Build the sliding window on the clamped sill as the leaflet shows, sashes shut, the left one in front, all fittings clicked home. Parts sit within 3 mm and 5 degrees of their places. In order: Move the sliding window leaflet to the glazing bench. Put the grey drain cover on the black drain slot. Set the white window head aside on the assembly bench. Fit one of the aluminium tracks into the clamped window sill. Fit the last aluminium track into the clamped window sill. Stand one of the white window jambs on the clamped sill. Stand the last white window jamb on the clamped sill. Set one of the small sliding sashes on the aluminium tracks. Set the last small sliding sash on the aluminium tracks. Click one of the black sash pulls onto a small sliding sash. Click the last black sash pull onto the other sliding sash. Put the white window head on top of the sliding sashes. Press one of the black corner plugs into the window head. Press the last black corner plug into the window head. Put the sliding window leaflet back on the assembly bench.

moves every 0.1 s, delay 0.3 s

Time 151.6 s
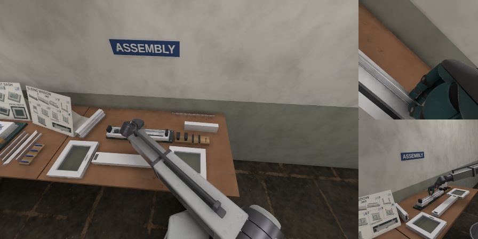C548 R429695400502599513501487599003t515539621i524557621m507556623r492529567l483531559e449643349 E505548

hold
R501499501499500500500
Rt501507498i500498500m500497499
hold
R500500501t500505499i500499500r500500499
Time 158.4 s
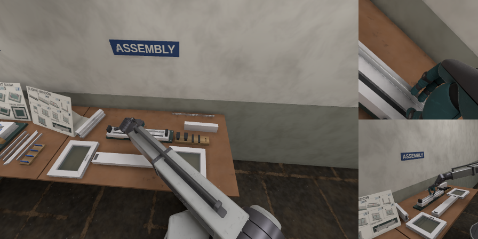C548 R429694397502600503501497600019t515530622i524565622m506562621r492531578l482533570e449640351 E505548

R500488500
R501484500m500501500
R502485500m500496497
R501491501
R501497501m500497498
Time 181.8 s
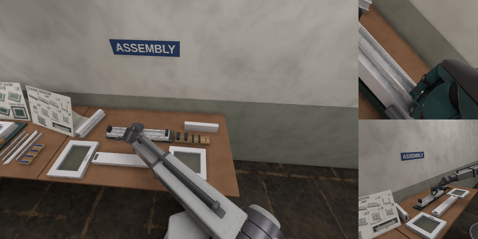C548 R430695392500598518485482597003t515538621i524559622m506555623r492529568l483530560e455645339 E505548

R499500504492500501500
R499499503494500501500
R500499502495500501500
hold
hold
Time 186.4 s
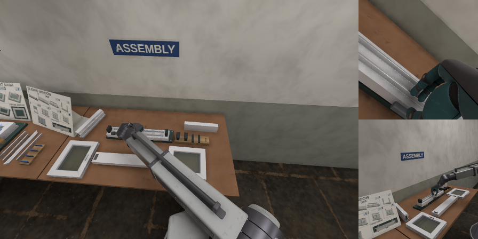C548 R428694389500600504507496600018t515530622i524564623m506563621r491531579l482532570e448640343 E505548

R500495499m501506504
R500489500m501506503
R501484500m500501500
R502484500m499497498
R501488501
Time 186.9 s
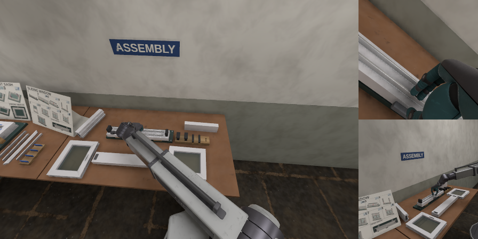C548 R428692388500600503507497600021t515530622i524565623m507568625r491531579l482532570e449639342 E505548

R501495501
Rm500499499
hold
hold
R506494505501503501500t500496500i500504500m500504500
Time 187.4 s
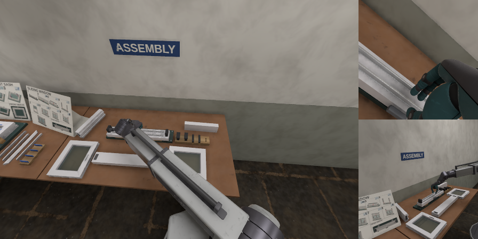C548 R429686388499600502507498600020t515530622i524565623m506565623r491531579l482532570e449633342 E505548

R513488511503505502500t500492500i500508500m500507500
R523484519505508504500t500490500i500510500m500510500
R531483526507512505500t500489500i500511500m500511500
R537484530508513506500t501491500i500508500
R541485531509514507500m500505500
R543486530510514507500
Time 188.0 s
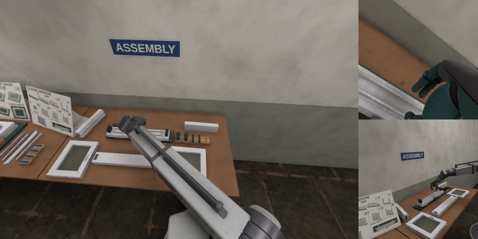C548 R436681394495600508517493598037t514522622i524574623m506574623r491531579l482532570e453630344 E505548

R543486529510513507500t500499500
R544485527510513507500
R545485526510512507500
R545485525510510506500
R546484525510509506500
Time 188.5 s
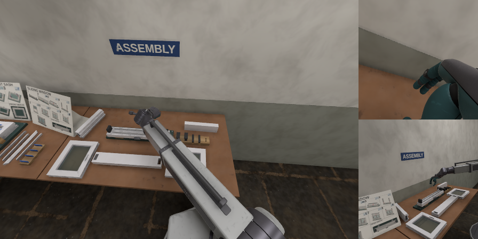C548 R458672411486595527543481588050t515515622i524580623m506580623r491531579l482532570e469628351 E505548

R546485525508506504500
R546486524505504501500
R547489523499503498500
R548493522494503495500
R551496519490503494500
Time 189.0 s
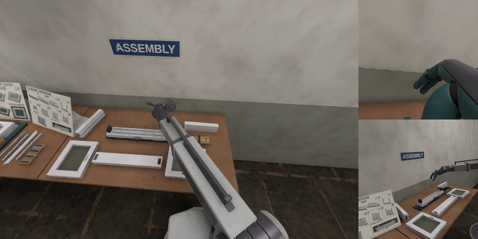C548 R482663426482588544558473577050t515515622i524580623m506580623r491531579l482532570e488626358 E505548

R551497515488503494500
R549497512487503494500
R545497509487502495500
R534497506489501497500
R524498503492501498500
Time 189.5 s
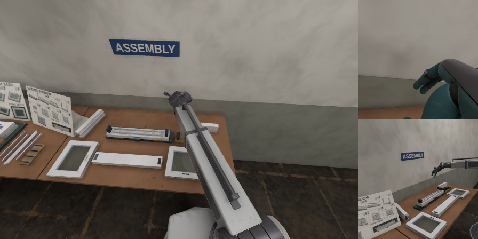C548 R509661435493595530560480577050t515515622i524580623m506580623r491531579l482532570e506619371 E505548

R513498501
R504499501499500500500
hold
hold
hold
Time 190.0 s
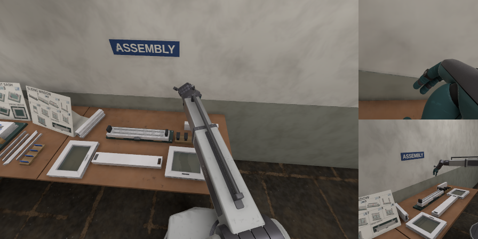C548 R523660437497599516561489579050t515515622i524580623m506580623r491531579l482532570e516614381 E505548

R501500500 B499503500
B497508500
B496514500
B494520500
B492526500
B491531500
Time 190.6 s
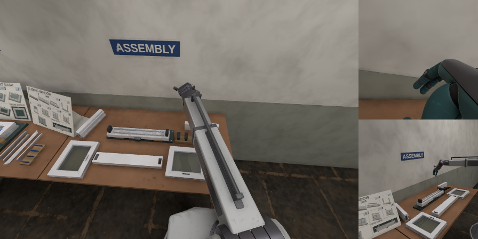C548 R522660437497599516561489579050t515515622i524580623m506580623r491531579l482532570e515614380 E505548

B489536500
B488541500
B487544500
B486547500
B485550499
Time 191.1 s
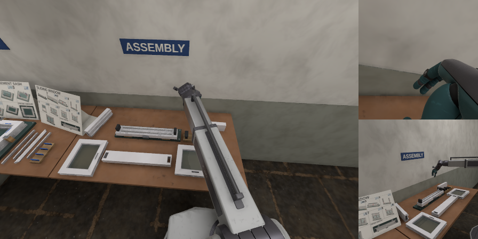C548 R521664438497599516562489578050t515515622i524580623m506580623r491531579l482532570e513618381 E505548

B484552499
B484553500
B484554500
B483554500
B483553500
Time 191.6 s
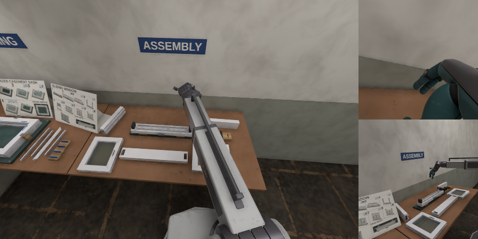C548 R518664442497599516561489578050t515515622i524580623m506580623r491531579l482532570e511617385 E505548

B484552500
B485551500
B486548500
B487544500
B488541499
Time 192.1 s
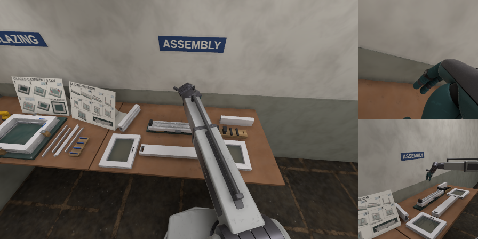C548 R521663439497599516562489578050t515515622i524580623m506580623r491531579l482532570e514617383 E505548

B489536499
B490531500
B492527500
B494521500
B495515500
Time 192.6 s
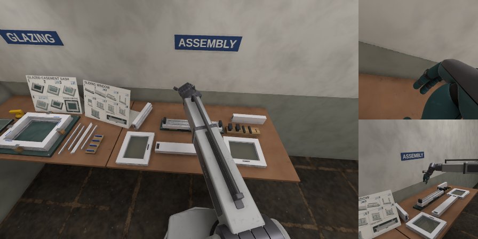C548 R521662439497599516561489578050t515515622i524580623m506580623r491531579l482532570e514616383 E505548

B497509500
hold
hold
hold
hold
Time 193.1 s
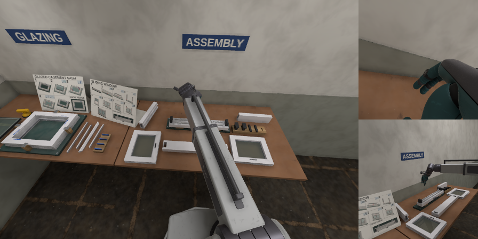C548 R524661439497599516562489578050t515515622i524580623m506580623r491531579l482532570e517615383 E505548

hold
hold
hold
R509500504501499500500
R518500508503499499500
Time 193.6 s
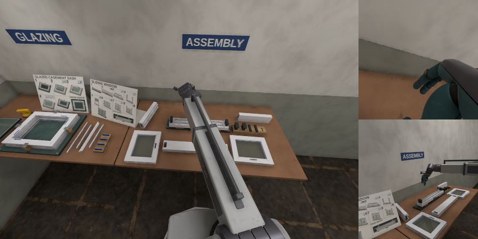C548 R523661439497599516562489578050t515515622i524580623m506580623r491531579l482532570e516615383 E505548

R529501511505498498500
R538501514507497497500
R544500515507496497500
R547500514508496496500
R549501513508496496500
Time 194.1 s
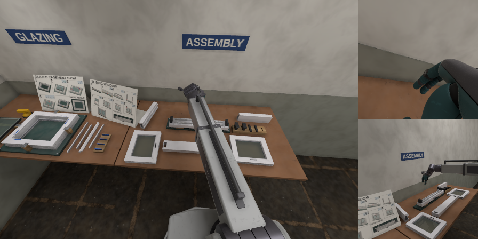C548 R533662443499598521559483579050t515515622i524580623m506580623r491531579l482532570e522617384 E505548

R550501511508496496500
R550501509507496495500
R550503507506496495500
R551505506505495495500
R551506505504495495500
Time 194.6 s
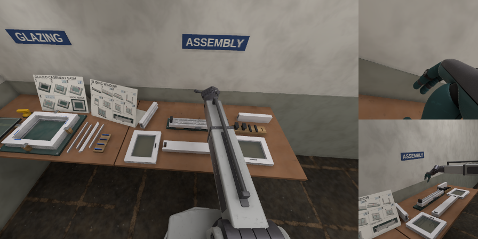C548 R559662450504594535551468580050t515515622i524580623m506580623r491531579l482532570e544622384 E505548

R550508505503495496500
R549511504501495496500
R549513503497496496500
R548515503495496496500
R547517501493496496500
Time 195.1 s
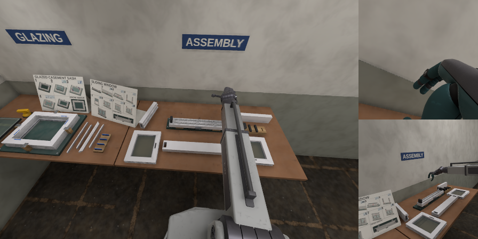C548 R586665454508591542540459582050t515515622i524580623m506580623r491531579l482532570e568628384 E505548

R547517499491496495500
R547516497490495495500
R546516495489495495500
R546516492488495495500
R546515490488495495500
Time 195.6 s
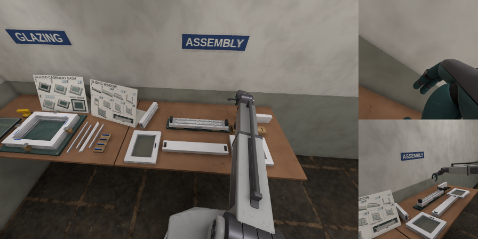C548 R613674454512594531529467590050t515515622i524580623m506580623r491531579l482532570e591633388 E505548

R545515489488495496500
R545516487487495496500
R541516486488495497500
R534516488490495498500
R524515491493496498500
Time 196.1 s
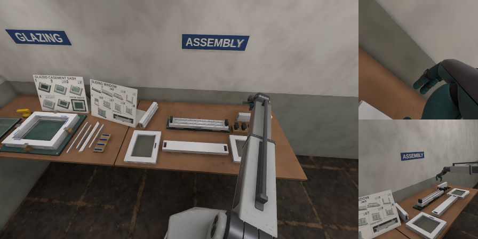C548 R638683447518598511517486597050t515515622i524580623m506580623r491531579l482532570e614634392 E505548

R514512494496498499500
R505507498
R501502500
hold
hold
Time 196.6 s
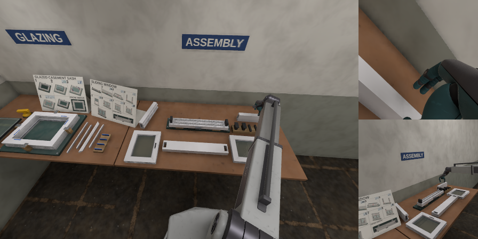C548 R652691441520598498510499599050t515515622i524580623m506580623r491531579l482532570e630638393 E505548

hold
hold
R499500500
R498500500
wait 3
R499506500
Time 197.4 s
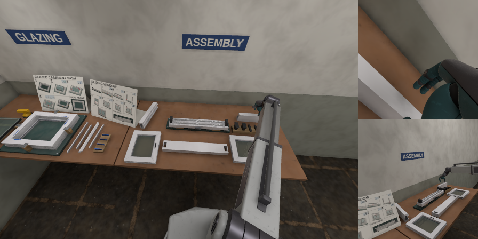C548 R652691441521598498510499599050t515515622i524580623m506580623r491531579l482532570e630638393 E505548

R498512500
R498516500
R499517500
R500514500
R500511500
R500506500
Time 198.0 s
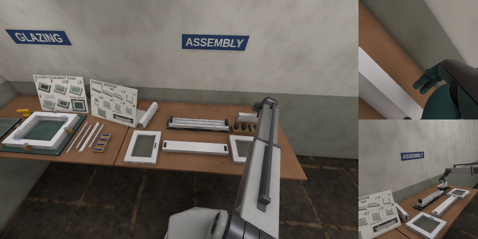C548 R651696441521598498510500599050t515515622i524580623m506580623r491531579l482532570e629642393 E505548

hold
hold
Rt500503500i500496500m500496500
Rt500504500i500494500m500495500
Rm500495500
Ri500495500m500495500
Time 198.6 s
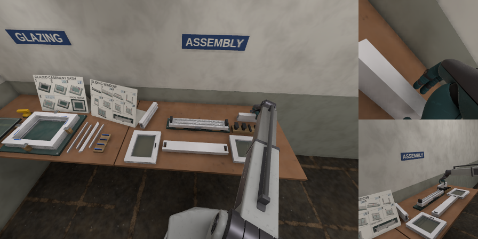C548 R651701441521598498510499599050t515515622i524580623m506580623r491531579l482532570e629646393 E505548

Rt500502500i500496500m500495500
Ri500496500m500495500
Rt500504500i500496500m500495500
Rt500504500i500496500m500495500
Rt500504500i500495500m500495500
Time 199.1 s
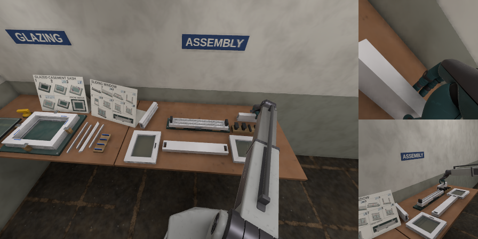C548 R651701441521598498510499599039t515519622i524572623m506573623r491531579l482532570e629646393 E505548

Rt500504500i500495500m500495500
Rt499500500i500495500m500495500
Ri500494500m500500499
Ri500493499
Rt500501500i500493499
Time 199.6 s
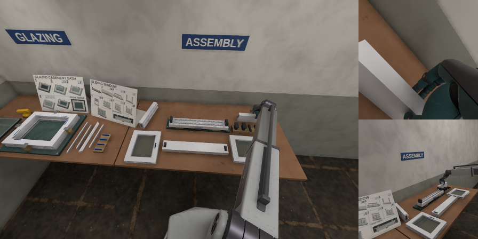C548 R651701441521598498510499599029t515523622i524567623m506566623r491531579l482532570e629646393 E505548

Rt500507499i499497500m500497500r500500499
Rt501517496i498494499m500493498r500499496l501500498
Rt502525493i498490498m499489497l501499496
Rt503525492i498488497m499490496r500499496l502499496
Rt503525492i498487497m499489496r500499496l502499496
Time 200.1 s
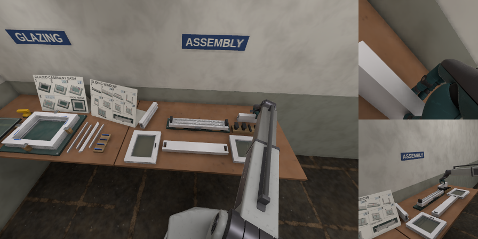C548 R651701441521598499511499599028t515521622i524562623m506565622r491531579l482532570e629646393 E505548

Rr500499496l501500496
Rr500499496l501499496
Rr500499496l501499496
Rr500499496l501500496
hold
Rr500499496
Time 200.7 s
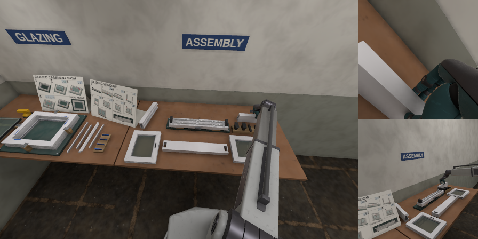C548 R651701441521598498510499599025t515523622i523562623m506562622r492530572l484531563e629646393 E505548

R501501501r500500496l500500499
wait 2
R500494500r500500497l500501499
R500486499
R499481499501500498500
R498479498502500495500
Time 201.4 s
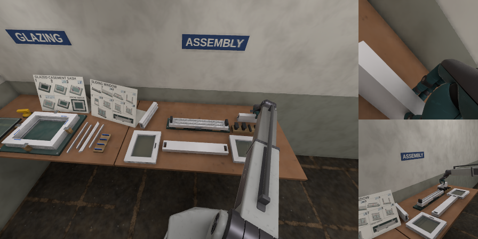C548 R651700441521598498510499599025t515523622i523562623m506563622r492529567l484530557e629646393 E505548

R496481498503500490500
R494485497505500485500
R492487497506499483500
R489488498507497483500
R485489499508496484500
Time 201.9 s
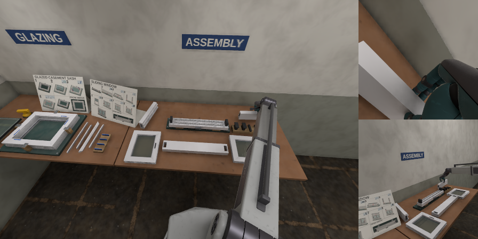C548 R651691441532595502510494599025t515523622i523562623m506563622r492528565l483531556e625640391 E505548

R483490499509494485500
R480493499510493486500
R478495498511492488500
R477497496512491489500
R480499495512491490500
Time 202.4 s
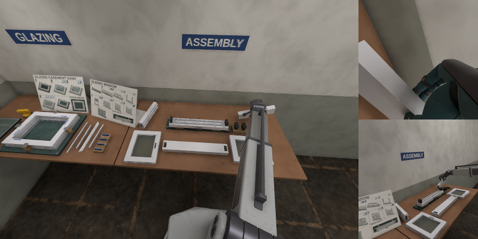C548 R644684440558579519498478597025t515523622i523562623m506563623r492528565l483531556e609643382 E505548

R486499496509494493500
R493500498505497497500
R497500499502498498500
R497499498502498498500
R494496494506496495500t502525491i499489497r500500498
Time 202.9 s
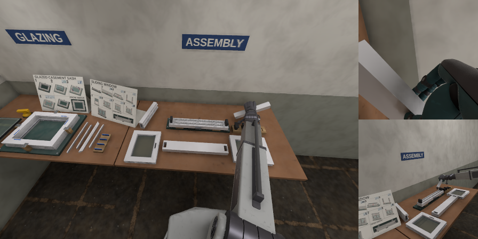C548 R634682439566562542480461590025t515523622i523562623m506563623r492528565l483531556e600652371 E505548

R491492490511494491500
R490488488512493488500
R491485487511493487500
R491482488510493486500
R490481488509493486500
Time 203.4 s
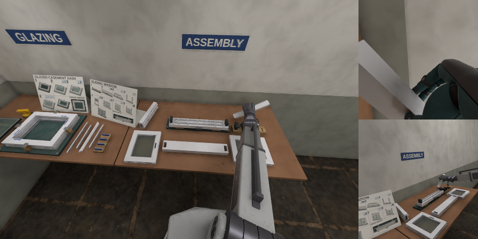C548 R631679436568549554468453582025t514523622i524562623m506563623r492528564l483531556e598656365 E505548

R488480488509492486500
R486479489508491485500
R483480489507490485500
R481481489506490486500
R479483489505490486500
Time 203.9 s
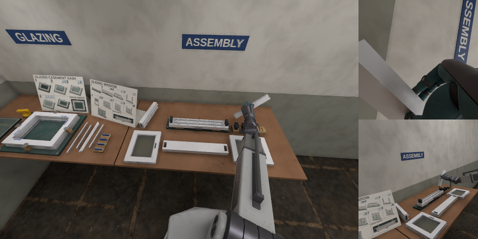C548 R625668429568519571444451567025t514523622i524562623m506563623r492528564l483531556e597660355 E505548

R478485488505489486500
R477487488504488486500
R476490487503487486500
R475492486503487487500t503525492m500488495
R474495486502487487500
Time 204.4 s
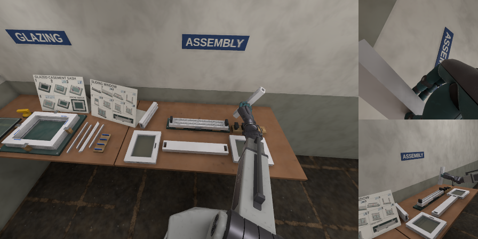C548 R612657423554494584421464549024t514523622i524562623m506563623r492528564l483531556e597658347 E505548

R473498486501486487500
R474501485500486488500
R476503485499486489500
R479506487499487490500
R485508492499491492500
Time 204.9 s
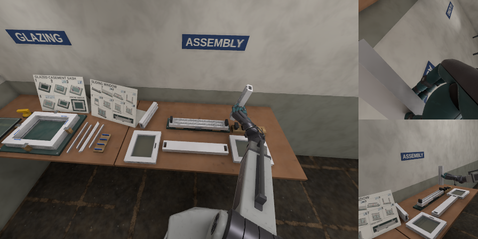C548 R596654415528480594405484525024t514523622i525562623m507563623r492528564l483531556e597656341 E505548

R491508497499494495500
R496505500
hold
R500500501t504525492m498488494
hold
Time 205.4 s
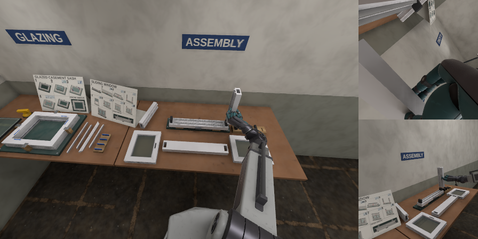C548 R586657409508479597400499508024t514523622i525562623m507563623r492528564l483531556e598655338 E505548

hold
R501502502502498501500
R501505502505497501500
R502506503505497501500
R501505503503497502500
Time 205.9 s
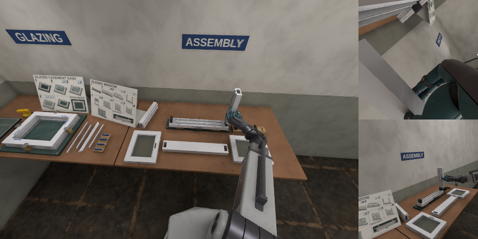C548 R586657409508478597400498507025t515523622i524562623m506563622r492528564l483531556e598656338 E505548

R501506502502498501500
R500507501
R500507501
R501509501
R501513502
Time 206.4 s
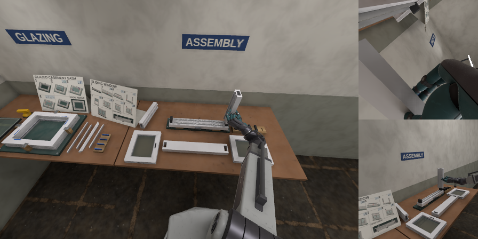C548 R587660410503472596400496502024t515523622i524562623m506563622r492528564l483531556e601661341 E505548

R501516502t508525492i498489497
R501518502
R502518501
R501515501t511525492m500487494
R501512501
